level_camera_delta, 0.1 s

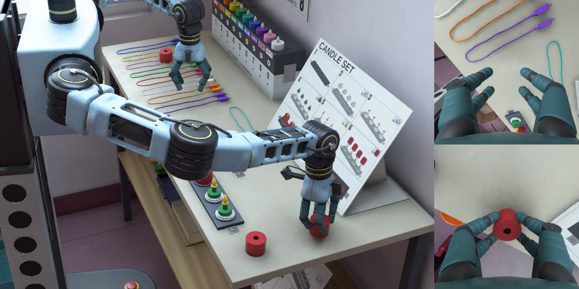R 235 978 1136, 9 99 -6, 51 0 86, 23, tips 19 -19 130, 19 21 131, -19 21 131, -19 -20 130. L -76 904 1660, 0 100 0, 100 0 -9, 44, tips 19 30 131, 19 -30 131, -19 -30 131, -19 30 131. Base. Camera 1015, 0 56 83, 100 0 0

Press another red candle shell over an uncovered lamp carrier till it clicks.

R463466509500500500485t499518492i500471486m500470486r500529486 L499500500500500500499t500500500i500500500m500500500r500500500 B500500500
